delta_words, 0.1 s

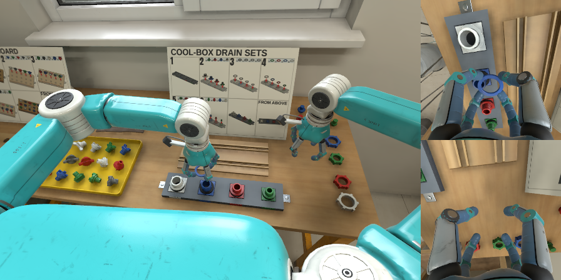R 245 560 401, -1 100 1, 86 0 51, 61, tips 0 -37 123, 38 0 123, 0 37 123, -37 0 123. L -67 556 338, -1 100 0, -47 0 88, 39, tips 0 26 123, 27 0 123, 0 -26 123, -25 0 123. Base. Camera 630, -6 78 63, 100 8 0

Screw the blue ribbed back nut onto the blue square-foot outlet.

R right 58 down 3 away 29 cw 1 close 1t500500500i500500500m500500500r500500500 L right 7 down 5 near 26 tipnear 1 cw 1 close 15t500495498i493500498m500507498r507500498 B500500500
